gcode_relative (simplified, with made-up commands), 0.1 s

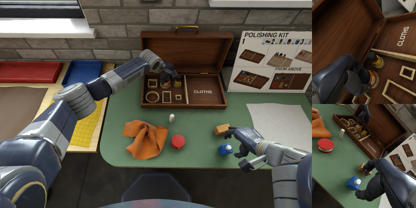R 265 -296 98, 0 0 -100, 98 21 0, 56, tips 15 11 124, 24 82 126, 6 82 125, -10 40 66, -22 39 60. L 632 -56 56, 0 0 -100, -81 58 0, 26, tips 15 -19 124, 15 -73 125, 6 -45 62, -10 -43 56, -22 -42 51. Base. Head 0 59. Camera 101 -2 676, 52 0 -86, 0 -100 0

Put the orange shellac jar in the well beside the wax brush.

T2 G91 G1 X0.0 Y0.0 Z0.0 A0.0 B0.0 C0.0 S10.5
